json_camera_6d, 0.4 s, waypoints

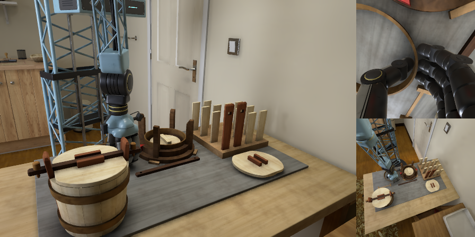R -197 146 864, -3 94 34, 76 24 -60, 6, tips 0 -15 176, 30 12 178, 0 14 178, -30 10 178. Base. Camera 471, 3 -94 -34
{"arm": {"position": [-0.197, 0.146, 0.864], "rotation": [0.648, -0.242, 0.722, 0.761, 0.243, -0.602], "gripper": 0.006, "thumb": [0.000, -0.015, 0.176], "index": [0.030, 0.012, 0.178], "middle": [0.000, 0.014, 0.178], "ring": [-0.030, 0.010, 0.178]}, "base": [0.000, 0.000, 0.000]}

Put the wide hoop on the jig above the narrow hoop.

{"arm": {"position": [-0.197, 0.133, 0.859], "rotation": [0.648, -0.242, 0.722, 0.761, 0.243, -0.601], "gripper": 0.000, "thumb": [0.000, -0.012, 0.176], "index": [0.030, 0.008, 0.178], "middle": [0.000, 0.011, 0.178], "ring": [-0.030, 0.007, 0.178]}, "base": [0.000, 0.000, 0.000]}
